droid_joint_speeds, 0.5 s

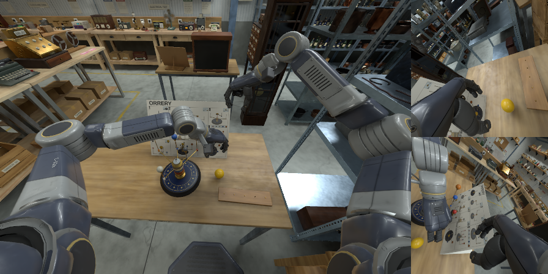R joints 31 96 -67 66 102 -80 -26, 583 -100 1173, 0 0 -100, 45 89 0, 38, tips 15 20 124, 24 73 125, 6 73 125, -10 40 66, -21 39 60. L joints 28 85 -89 98 77 -55 12, 471 -23 1014, 1 1 -100, -51 86 0, 60, tips 14 -9 124, 24 -85 125, 6 -84 125, -10 -40 66, -22 -39 59. Torso joints 620. Base. Camera 115 3 1482, 69 3 -73, 4 -100 0

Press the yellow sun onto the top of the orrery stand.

[0.00, 0.00, 0.00, 0.00, 0.00, 0.00, 0.00, 0.61, 0.000, 0.000, 0.000, 0.000, 0.000, 0.000, 0.000, 0.000, 0.000, 0.000, 0.000, 0.000, 0.000, 0.000, 0.000, -0.11, -0.24, -0.27, 0.03, -0.42, 0.19, 0.25, 0.38, 0.000, 0.000, 0.000, 0.000, 0.000, 0.000, 0.000, 0.000, 0.000, 0.000, 0.000, 0.000, 0.002, 0.001, 0.002, 0.001, 0.000, 0.000, 0.000]
